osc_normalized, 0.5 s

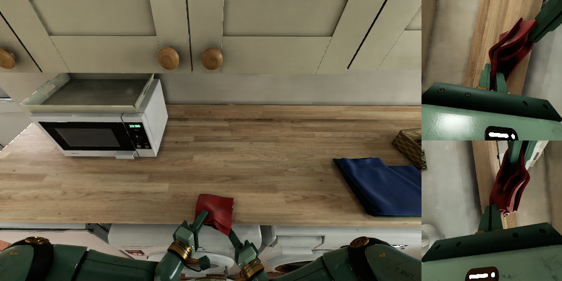R 308 -63 904, 87 47 -13, 11 6 99, 3. L 336 25 965, 85 -48 -21, -24 0 -97, 9. Base. Head 0 46. Camera 99 0 1583, 70 0 -72, 0 -100 0

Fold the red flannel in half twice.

[0.010, -0.010, 0.012, -0.003, -0.001, 0.039, 0.98, -0.009, 0.007, 0.002, 0.000, 0.000, 0.000, 0.89, 0.000, 0.000, 0.000, 0.000, 0.000]
